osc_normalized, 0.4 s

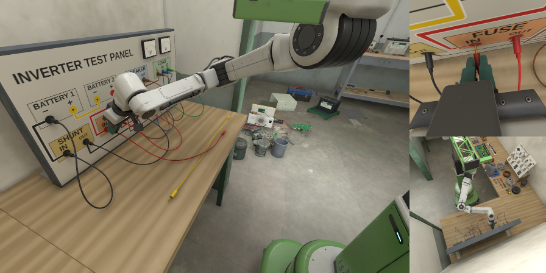R 927 69 124, 57 -1 -82, 0 -100 1, 10. Base. Camera 388 475 518, 31 -76 -57, -91 -41 5

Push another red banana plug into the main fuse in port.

[0.094, -0.002, -0.001, 0.004, -0.010, 0.012, 1.00, 0.000, 0.000, 0.000]
